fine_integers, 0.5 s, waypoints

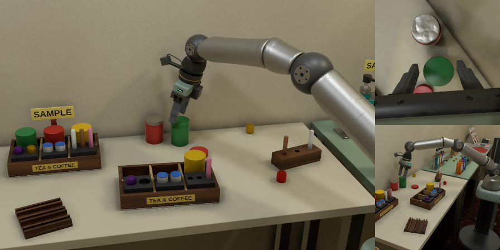R 442 -636 917, 23 -15 -96, -57 -82 0, 65. Camera 745 754 1573, -21 -87 -44, -97 23 2
44165,-63558,91680,28972,-8979,4064,6477

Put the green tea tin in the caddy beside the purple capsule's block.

44085,-63621,91680,28964,-8981,4071,2577
